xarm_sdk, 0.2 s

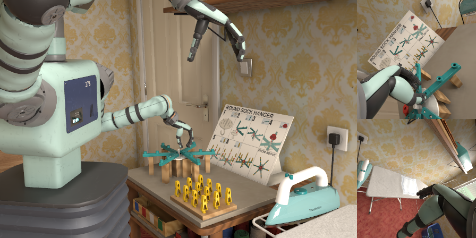R 453 -147 538, 0 0 -100, 100 0 0, 81, tips 13 -10 103, 18 89 104, 3 90 105. L 253 530 155, 0 0 -100, -77 -64 0, 20, tips 12 -23 105, 18 -56 106, 4 -55 106. Base. Camera 534 -905 567, -20 96 -20, 98 20 -3
right.set_servo_cartesian([453.0, -147.0, 537.5, -180.0, 0.0, 90.1])
right.set_gripper_position(850)
right.move_thumb(12.6, -10.3, 103.3)
right.move_index(17.8, 89.0, 104.3)
right.move_middle(3.4, 89.6, 105.3)
left.set_servo_cartesian([253.4, 529.8, 154.5, 180.0, -0.1, -50.2])
left.set_gripper_position(213)
left.move_thumb(12.3, -22.9, 104.6)
left.move_index(17.7, -56.0, 105.8)
left.move_middle(3.8, -55.3, 105.7)
base.move(0.0, 0.0, 0.0)

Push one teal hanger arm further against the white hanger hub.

right.set_servo_cartesian([452.9, -146.9, 537.7, -179.9, -0.1, 90.1])
left.set_servo_cartesian([253.1, 529.8, 150.7, 180.1, 0.1, -49.6])
left.set_gripper_position(214)
left.move_thumb(12.5, -22.6, 104.6)
left.move_index(17.7, -56.1, 105.8)
